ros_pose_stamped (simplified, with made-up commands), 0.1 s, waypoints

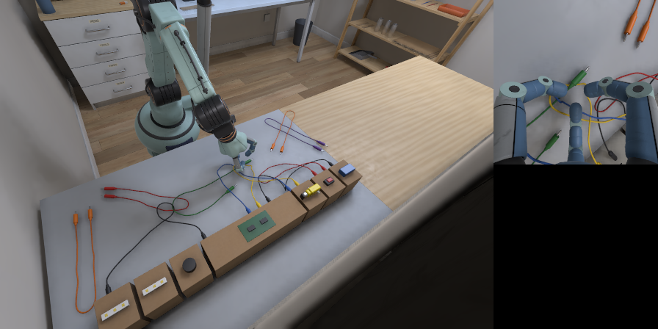R 467 106 37, 3 39 -92, 88 42 21, 26, tips 0 -21 132, 18 10 132, -18 10 132. Base. Camera 885 -189 636, -50 38 -78, 54 84 6
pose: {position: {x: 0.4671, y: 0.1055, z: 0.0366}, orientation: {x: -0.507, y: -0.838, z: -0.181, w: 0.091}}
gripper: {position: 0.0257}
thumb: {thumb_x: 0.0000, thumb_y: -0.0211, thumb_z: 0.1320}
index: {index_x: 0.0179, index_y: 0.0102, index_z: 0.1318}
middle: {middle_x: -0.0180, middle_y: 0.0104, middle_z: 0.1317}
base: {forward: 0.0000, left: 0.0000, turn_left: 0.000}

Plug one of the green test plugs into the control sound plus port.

pose: {position: {x: 0.4671, y: 0.1055, z: 0.0216}, orientation: {x: -0.457, y: -0.869, z: -0.164, w: 0.097}}
gripper: {position: 0.0169}
thumb: {thumb_x: 0.0000, thumb_y: -0.0186, thumb_z: 0.1312}
index: {index_x: 0.0149, index_y: 0.0083, index_z: 0.1307}
middle: {middle_x: -0.0150, middle_y: 0.0085, middle_z: 0.1306}
base: {forward: 0.0001, left: 0.0002, turn_left: 0.001}
